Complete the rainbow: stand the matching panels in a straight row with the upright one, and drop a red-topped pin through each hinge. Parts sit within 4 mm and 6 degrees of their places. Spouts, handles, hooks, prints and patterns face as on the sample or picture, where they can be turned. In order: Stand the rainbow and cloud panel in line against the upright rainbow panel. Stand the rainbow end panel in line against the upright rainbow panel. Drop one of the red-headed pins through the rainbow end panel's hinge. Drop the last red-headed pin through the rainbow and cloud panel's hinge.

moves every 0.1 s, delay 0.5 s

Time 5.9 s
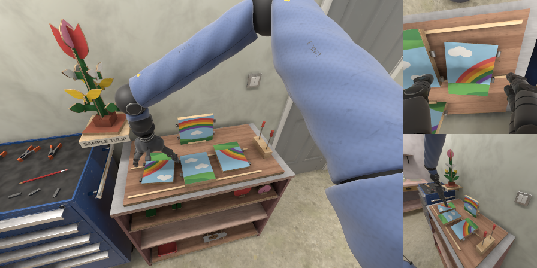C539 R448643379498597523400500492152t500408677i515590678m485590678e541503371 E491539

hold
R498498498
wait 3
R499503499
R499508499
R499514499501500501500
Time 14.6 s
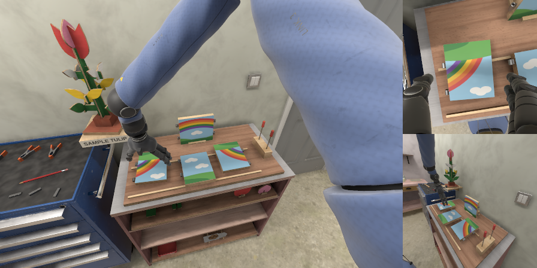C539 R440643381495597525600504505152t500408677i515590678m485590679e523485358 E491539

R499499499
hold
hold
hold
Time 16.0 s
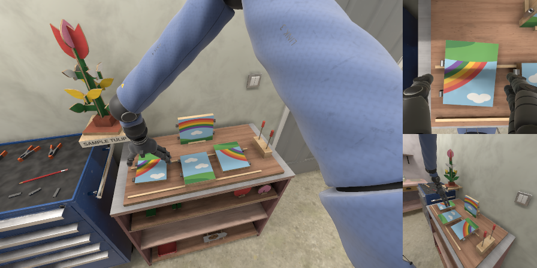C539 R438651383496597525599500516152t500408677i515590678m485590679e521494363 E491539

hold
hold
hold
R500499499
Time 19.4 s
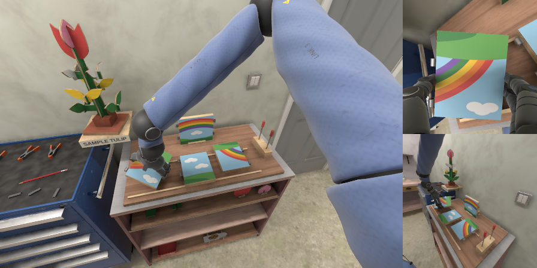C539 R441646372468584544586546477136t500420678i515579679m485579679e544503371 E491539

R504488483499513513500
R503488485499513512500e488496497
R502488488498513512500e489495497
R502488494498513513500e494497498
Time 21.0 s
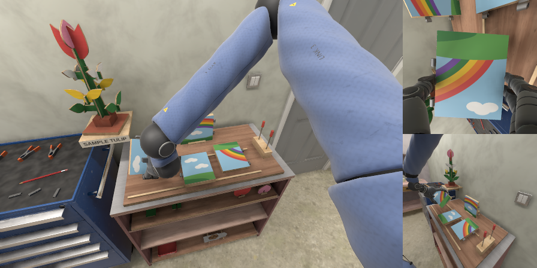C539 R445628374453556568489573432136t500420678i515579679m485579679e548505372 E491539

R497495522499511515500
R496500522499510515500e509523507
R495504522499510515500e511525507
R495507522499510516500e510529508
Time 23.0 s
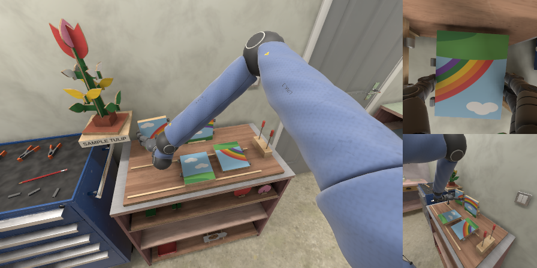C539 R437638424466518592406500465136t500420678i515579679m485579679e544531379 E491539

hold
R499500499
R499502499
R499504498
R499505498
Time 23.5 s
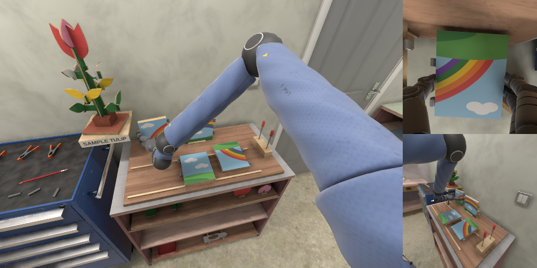C539 R437639425466518592406500465136t500420678i515578679m485579679e544531379 E491539

R499504499
R499503499
hold
hold
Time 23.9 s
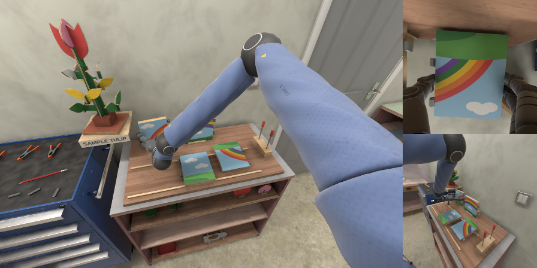C539 R437640425466518592406500465136t500420678i515578679m485578679e543532379 E491539

hold
Rt500524503i500480503m500480503
R499500499t500508502i500493502m500493502
Rt500499500i500501500m500501500
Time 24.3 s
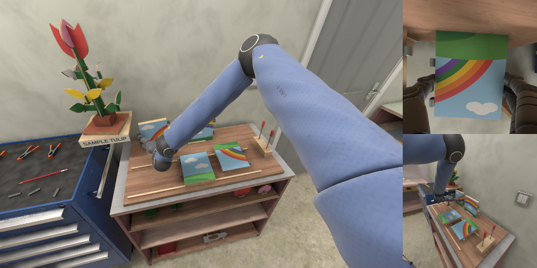C539 R437642425466518592406500465136t500420678i515578679m485578679e542532379 E491539

R500499498t500498500i500502500m500502500
R501498494t500497500i500503500m500503500
R502497490t500497500i500504500m500504500
R504495485t500493500i500508500m500507500
R506493482t500493500m500507500
R505494484i500504500
R502496489m500501500
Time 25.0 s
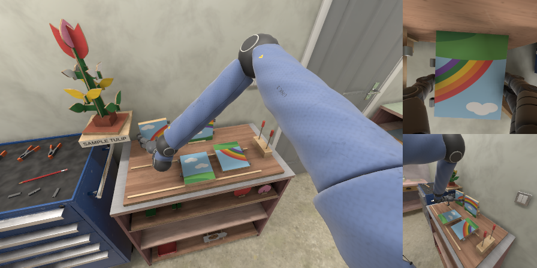C539 R437642425466518592406500465142t500417677i515581679m485581679e543532379 E491539

R501498494
Rm500500499
hold
hold
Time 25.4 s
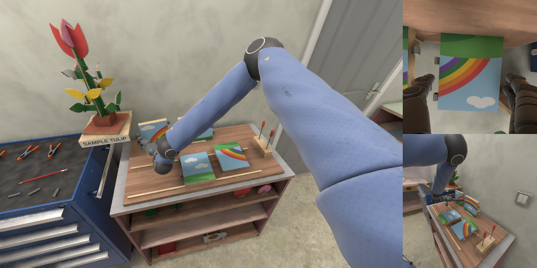C539 R439640418466518592406500465152t500408677i515590679m485590679e548536380 E491539

hold
Ri500501499
hold
hold
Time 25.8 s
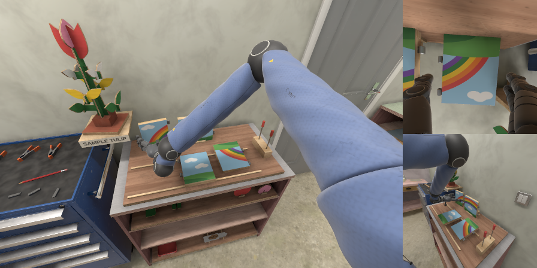C539 R440639417466518592406500465152t500408677i515590679m485589679e549536380 E491539

hold
hold
hold
hold
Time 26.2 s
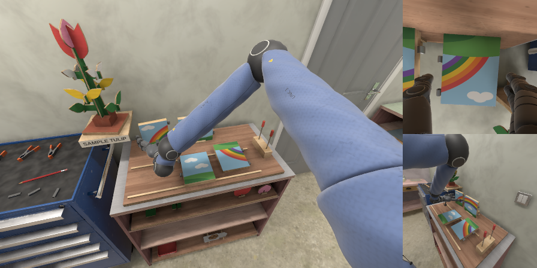C539 R440639417466518592406500465152t500408677i515590678m485590678e549536380 E491539

hold
hold
hold
hold
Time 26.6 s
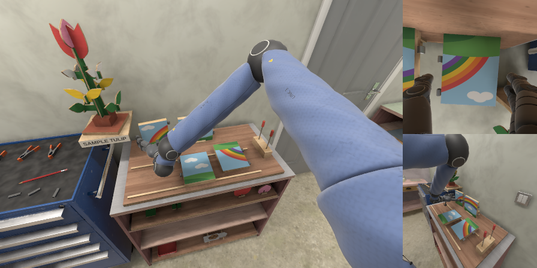C539 R440639417466518592406500465152t500408677i515591678m485590678e549536380 E491539

R499498497499500498500t500504499i500496500m500496500
R500497495498499495500t500512499i500487500m500488500
R501495492497498492500t500511499i500487500m500488500
R501493490496497489500t500510500i500488500m500489500e532525502
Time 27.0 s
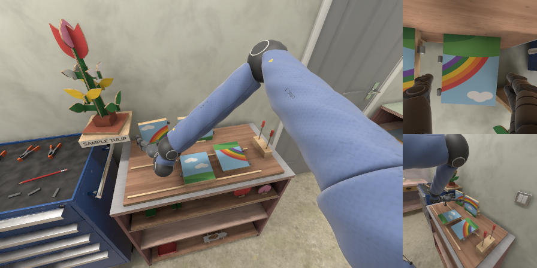C539 R440639417466518592406500465152t500408677i515591678m485590678e549536380 E491539

R501493489495497488500t500508500i500488500m500489500e534539501
R500492489495497488500t500507500i500488500m500489500e525544500
R500492488495496487500t500506500i500488500m500489500e516544498
R500490487495495486500t500506500i500488500m500489500e507540496
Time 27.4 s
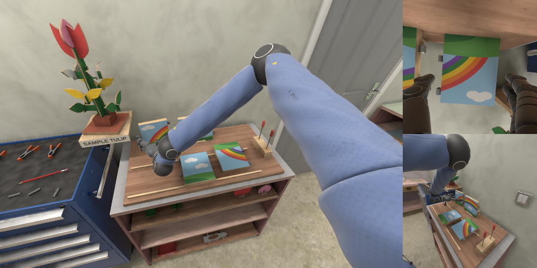C539 R441639415466522592407504464142t500417677i515581678m485581678e557542381 E491539

R501490487494495486500t500507500i500488500m500489500e492511499
R501489487494495485500t500508500i500488500m500488500e478467504
R501487488494494484500t500509500i500488500m500488500e477439504
R501487491493494484500t500509500i500490500m500488500e481431500
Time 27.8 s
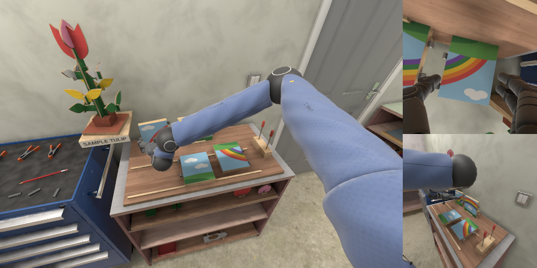C539 R441636411467535587411518459117t500427677i515566678m485567678e570563381 E491539

R500486494492493484500t500510500i500495500m500495500e488429495
R499484498491492484500t500510500i500496500m500495500e494432492
R499484501491491485500t500509500i500498500e498442490
R498482504491491486500t500500499m500498500e502458491
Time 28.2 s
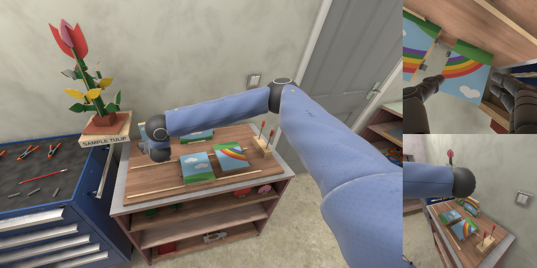C539 R442633406468550580421532448094t500436677i515552678m485554678e564554381 E491539

R497482506491490486500t500508499i500492499m500491499
R497484506491489487500t500505500i500499500m500499500
R497485508491489487500i500501500m500501500
R497486509491489488500
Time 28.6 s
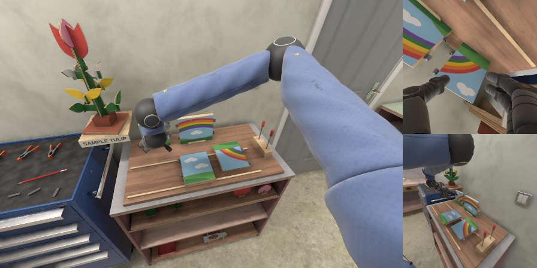C539 R443628404473565571437543436074t500448677i515544678m485545678e559525378 E491539

R496488511491489489500t500501500
R496491513491488489500
R495492514491488489500
R495492514491488490500
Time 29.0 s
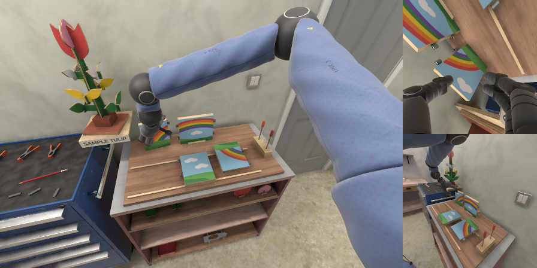C539 R442621407478579557457545422064t500454676i515541678m485540678e561516376 E491539

R495492514490487491500e485492497
R495492514490487492500e479480493
R495491514491487492500e475480492
R495491514491487493500
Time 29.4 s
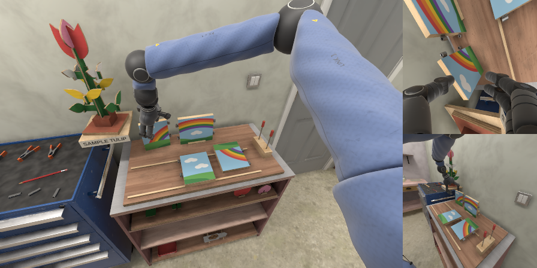C539 R441617412484589542480539410065t500455677i515543678m485543678e558513375 E491539

R496494514490487493500
R496494515490487494500e465492493
R496495513491487495500e461488490
R496496509493490496500e466496493
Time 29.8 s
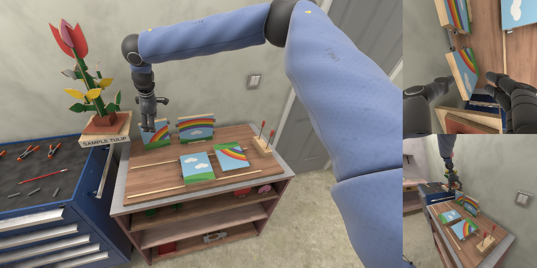C539 R439615418490596525504525403065t500455677i515543678m485543678e549506372 E491539

R497499506495493497500
R498501504497496498500
R499503501499498499500
hold
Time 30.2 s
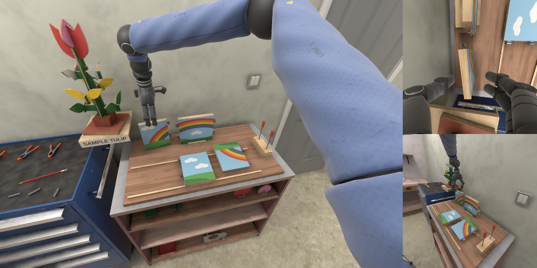C539 R438612424496600508525509404065t500455677i515543678m485543678e536501369 E491539

hold
hold
R499499499
hold
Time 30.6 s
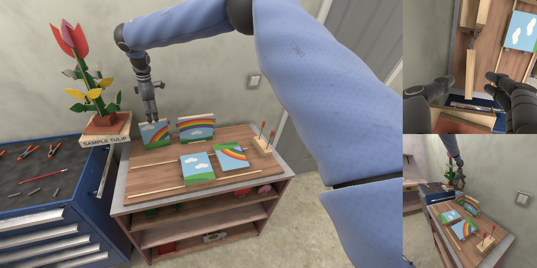C539 R437613427500600500535500406065t500455677i515543678m485543678e529502368 E491539

hold
R499504499t500502500i500499500m500498500
R499510499t500510500i500490500m500490500
R499517499t500512500i500488500m500488500
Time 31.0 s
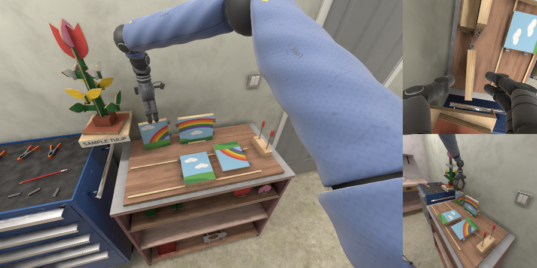C539 R437613427500600500535501406065t500455677i515543678m485543678e529502368 E491539

R499521499t500512500i500488500m500488500
R499518499499501500500t500512500i500488500m500488500
R499511499t500512500i500488500m500488500
Rt500512500i500488500m500488500
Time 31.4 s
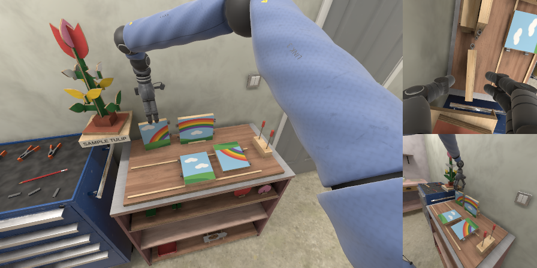C539 R437615428500600500535500406059t500458677i515540678m485540678e529504369 E491539

R500500498t500503499i500498499m500498499
Rt500512496i500491497m500491497
Rt500521490i500484493m500483493
Rt500528486i500478491m500477491
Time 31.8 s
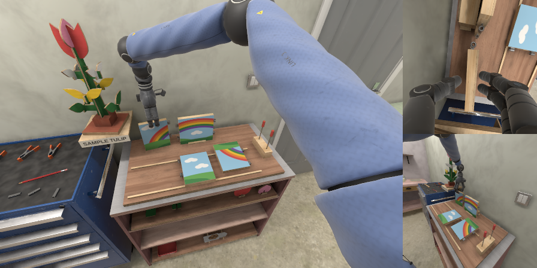C539 R437623428500600499534499406028t500474677i515525678m485525678e528509370 E491539

Rt500526487
hold
hold
R499497499500500499500
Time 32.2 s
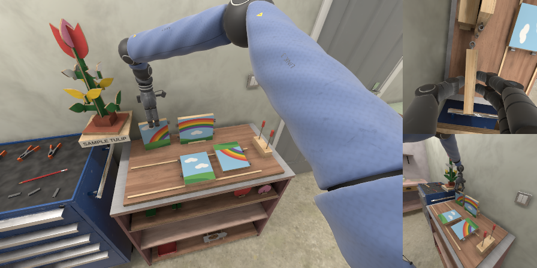C539 R437624428500600499534500406016t500481676i515520677m485519677e528509370 E491539

R500495499499500499500
R504494500499502499500
R508494501499504499500
R512496501498506500500
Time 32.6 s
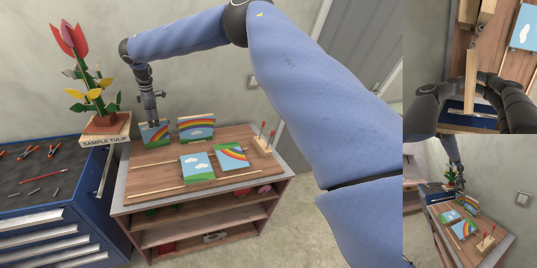C539 R437624428500600499534500406015t500482675i515519677m485519677e528509370 E491539

R515497501499506500500
R515499502499505500500
R512499501500504500500
R507500499500502499500
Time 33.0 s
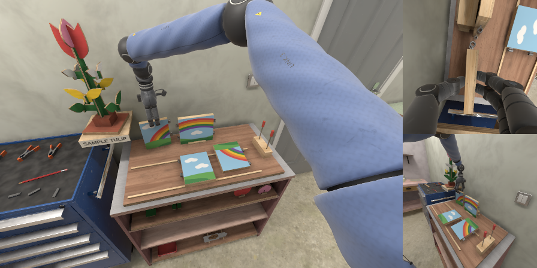C539 R439622428501600498532498405015t500482675i515519677m485519677e528508370 E491539

R503499499
hold
R500498499
hold
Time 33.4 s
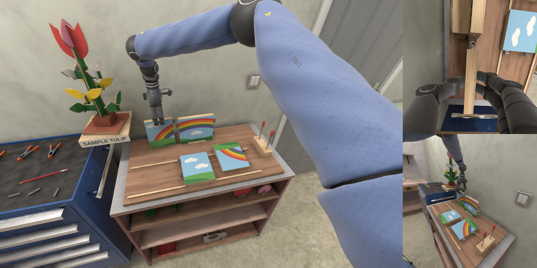C539 R446622429500600497524497403015t500482675i515519677m485519677e534509371 E491539

hold
hold
hold
R499499499
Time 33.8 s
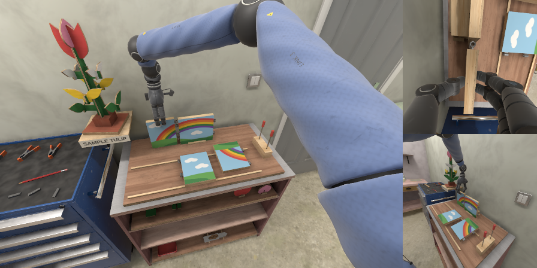C539 R447622429501600496523496403015t500482675i515519677m485519677e535509372 E491539

R499500499
R499501499
R498501499
R498501498
R499502498
hold
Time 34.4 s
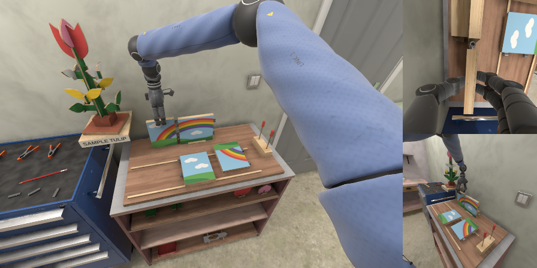C539 R447623429501600496523496403015t500482675i515519677m485519677e534509372 E491539

hold
R499501499
hold
hold
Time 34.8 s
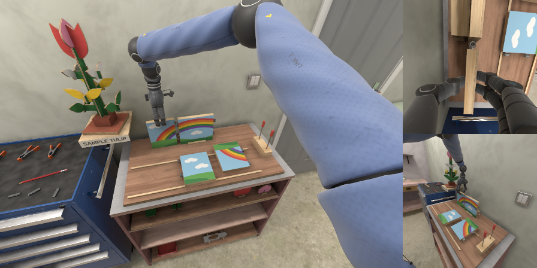C539 R446624429501600496523496403015t500482675i515519677m485519677e534510372 E491539

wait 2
Rt500513495i500489496m500488496
R500500499t500499500i500499500m500499500
Rt500499500i500501500m500501500
R499500498t500498500i500503500m500503500
R499496498t500497500i500504500m500504500
R500490498t500492500i500508500m500508500
R501483497t500483500i500516500m500516500
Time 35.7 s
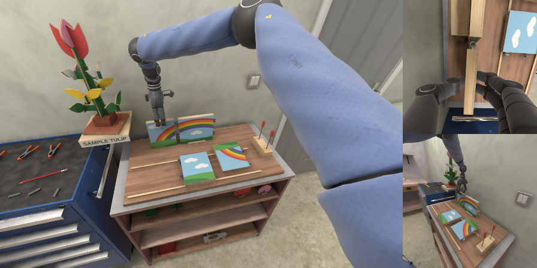C539 R446624430501600496523496403016t500481675i515519677m485519677e534510372 E491539

R503478494501498500500t500477501i500523501m500522501e502487496
R509474490501494501500t500473501i500526501m500526501e512480495
R515474485501490501500t500473500i500527500m500527500
R522478480502486501500t500474500i500527500m500527500
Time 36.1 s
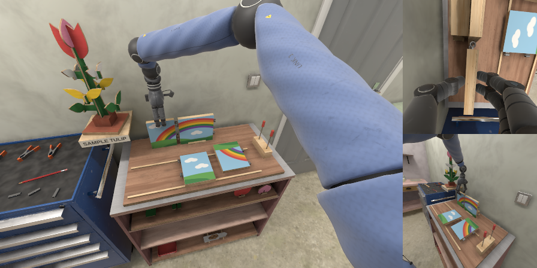C539 R446623429501600496523496403023t500477676i515523677m485523678e534509372 E491539

R528484478503484500500t500476500i500525499m500526499
R533492479503483500500t500472500i500527500m500521500
R535498481502482500500t500480500i500516500m500519499
R538504483502481500500i500511499m500513499
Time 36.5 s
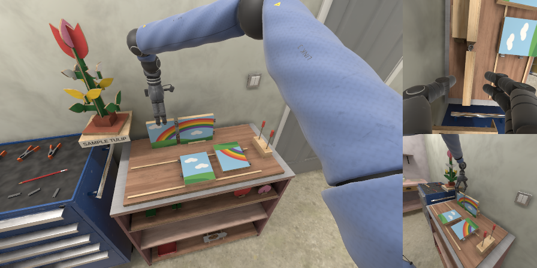C539 R450614427501600498530498404077t500449677i515549679m485549679e542500369 E491539

R539507484503481500500t500496499
R540509485503482499500m500502500e540495493
R540509485503482499500t500499500i500501500e538495491
R539510485502482499500e538499492
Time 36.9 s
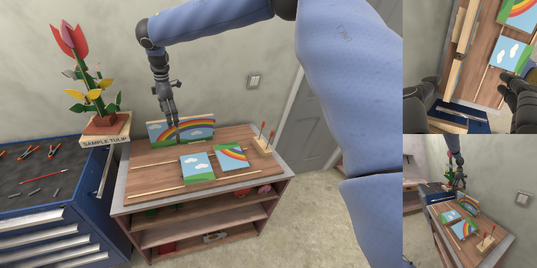C539 R463609418500600503552503415145t500415677i515584679m485581679e560492367 E491539

R540511487503482499500e539501492
R539512489503482499500e537502491
R540514489503482498500
R539516490503482498500
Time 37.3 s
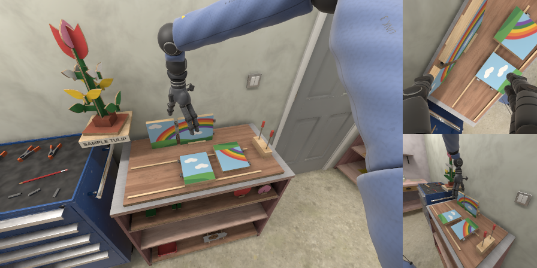C539 R480613412499600508575506434152t500408676i515590678m485591678e578489363 E491539

R538517491503482498500e540517495
R539518491504482497500e543525496
R539518492504482497500e543525493
R538518492504482497500e546531492
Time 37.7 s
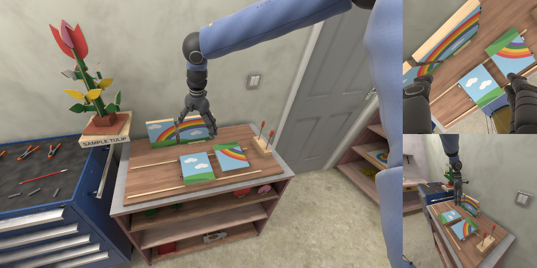C539 R498618407497599512590508458152t500408677i515591678m485591678e595489358 E491539

R538518491504482497500e545532490
R536519492503484497500e544536489
R531520493503486497500e539534489
R524520494503489498500
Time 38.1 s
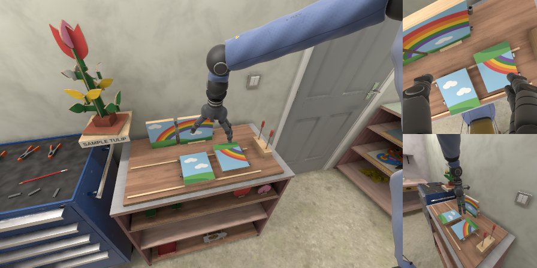C539 R516626404496598517599506486152t500408677i515591678m485591678e614497355 E491539

R515517495502492498500
R507514497e510516499
R502509499e507517501
R500504499500500500500
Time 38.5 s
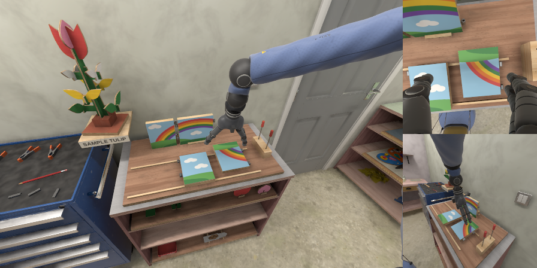C539 R532635401495598521599502512152t500408677i515591678m485591678e632511350 E491539

hold
R499498499
hold
hold
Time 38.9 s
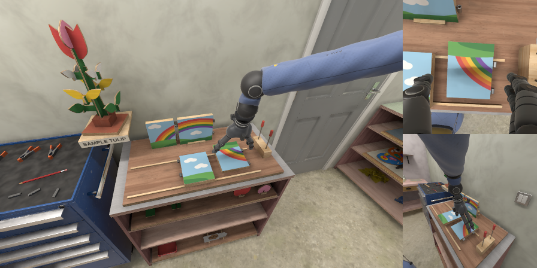C539 R538643400495597523598500522152t500408677i515591678m485591678e637518349 E491539

hold
R499503499
R498508499
R498514499501500500500
R497520498
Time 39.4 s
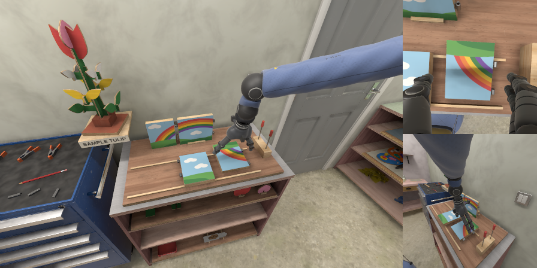C539 R539644400495597523597500522152t500408677i515591678m485591678e637518349 E491539

R498523498
R498522498
R499518498
R499513498e501509502
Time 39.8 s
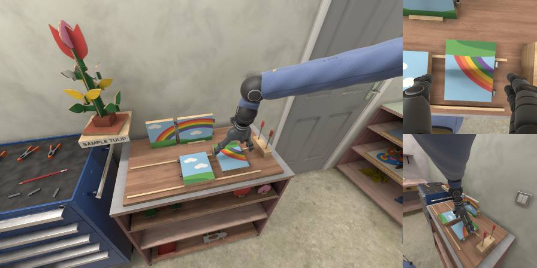C539 R538648400495597523597500522152t500408677i515591678m485591678e637521350 E491539

R499508499e501505501
R499504499e502504500
hold
hold
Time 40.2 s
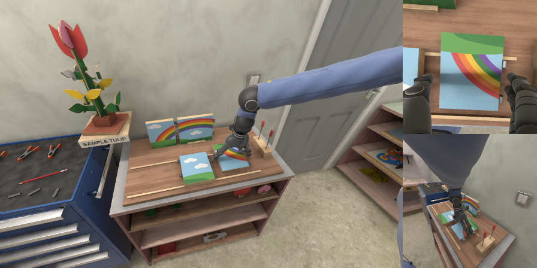C539 R538658399495597523597500522152t500408677i515591678m485591678e635527353 E491539

hold
hold
hold
Rt500509500i500491500m500491500
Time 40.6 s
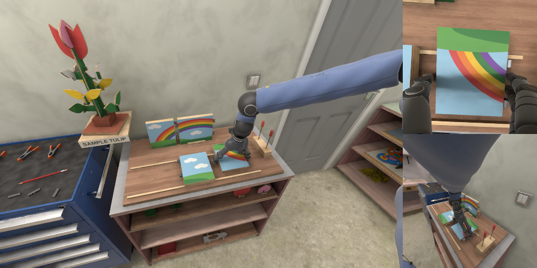C539 R538661399495597523597500522152t500408677i515591678m485591678e635528354 E491539

Rt500512500i500488500m500488500
Rt500510500i500489500m500489500
Rt500508499i500495500m500502500
Rt500502501i500497501m500497501
Rt500514504i500487503m500485503
Rt500527506i500475505m500475504
Rt500532505i500473504m500475504
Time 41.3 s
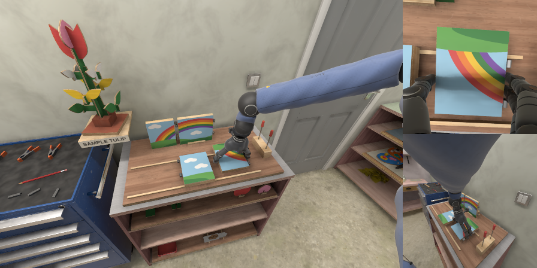C539 R538661399495597523597500522140t500418677i515580678m485580678e635528354 E491539

R500497499t500534503i500472503m500474503
R499494499t500534503
R499490500501500500500
R499486500501502501500m500473503
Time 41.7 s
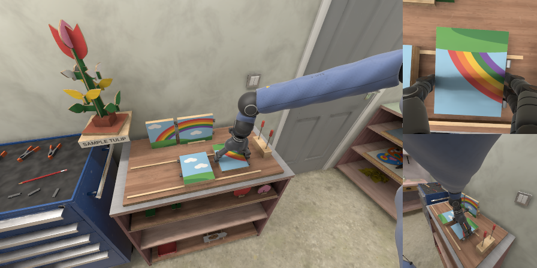C539 R538661399494597523597500522137t500419678i515579679m485579679e635528353 E491539

R500483501502506502500
R501483503503509503500
R502485504504512504500
R502487505505515506500
